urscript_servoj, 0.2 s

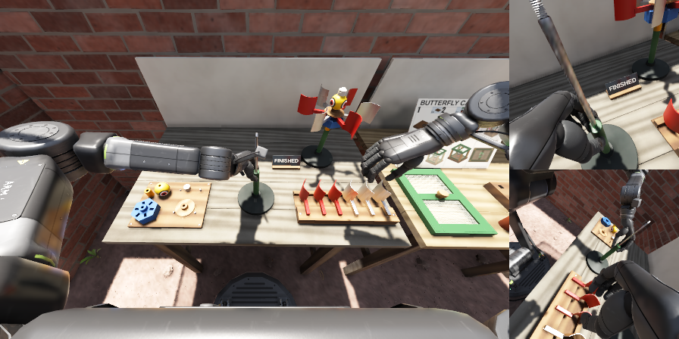R joints 70 81 -60 106 123 -84 -63, 344 -336 253, 0 0 -100, 1 100 0, 34, tips 15 22 124, 21 72 125, 4 71 125, -12 72 122, -28 74 109. L joints 87 33 -102 120 40 -63 111, 426 -3 156, -1 -39 -92, -100 0 1, 15, tips 16 -32 124, 22 -63 125, 4 -61 125, -12 -56 122, -27 -58 110. Torso joints 375. Base. Head 0 50. Camera 69 -1 613, 64 0 -77, 0 -100 0
servoj([1.2211, 1.4104, -1.0417, 1.8516, 2.1441, -1.4738, -1.1024]) # right
rq_move(164) # right
set_thumb([0.015, 0.022, 0.124]) # right
set_index([0.021, 0.072, 0.125]) # right
set_middle([0.004, 0.071, 0.125]) # right
set_ring([-0.012, 0.072, 0.122]) # right
set_little([-0.028, 0.074, 0.109]) # right
servoj([1.5250, 0.5712, -1.7808, 2.1000, 0.6962, -1.0999, 1.9320]) # left
rq_move(215) # left
set_thumb([0.016, -0.032, 0.124]) # left
set_index([0.022, -0.063, 0.125]) # left
set_middle([0.004, -0.061, 0.125]) # left
set_ring([-0.012, -0.056, 0.122]) # left
set_little([-0.027, -0.058, 0.110]) # left
set_torso([0.375])
set_base([0.000, 0.000, 0.0000])
set_head([0.0003, 0.8706])

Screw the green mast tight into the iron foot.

servoj([1.2235, 1.4115, -1.0397, 1.8490, 2.1463, -1.4787, -1.1028]) # right
set_index([0.021, 0.071, 0.126]) # right
set_ring([-0.012, 0.073, 0.122]) # right
set_little([-0.027, 0.074, 0.109]) # right
servoj([1.6235, 0.6331, -1.8796, 1.9965, 0.9616, -0.6964, 1.4398]) # left
rq_move(254) # left
set_thumb([0.017, -0.048, 0.119]) # left
set_index([0.021, -0.054, 0.123]) # left
set_middle([0.004, -0.055, 0.123]) # left
set_ring([-0.012, -0.057, 0.122]) # left
set_little([-0.027, -0.059, 0.110]) # left
set_torso([0.374])
set_base([0.000, 0.000, 0.0001])
